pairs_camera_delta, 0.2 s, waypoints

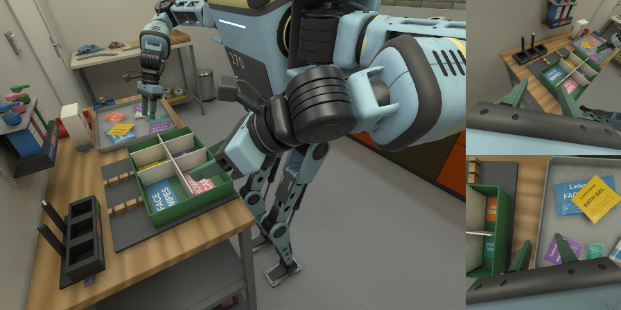R -338 -163 1004, -17 93 34, -72 -35 60, 47. L -44 10 429, -70 32 63, 37 -59 72, 60. Base. Camera 1352, -9 -80 -59

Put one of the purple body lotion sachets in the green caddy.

R: position x=-7 y=-8 z=+33 rotation rx=-0.3 ry=-6.6 rz=-4.5 | L: position x=+0 y=-1 z=+0 | base forward=+0 left=+0 turn_left=+0.0
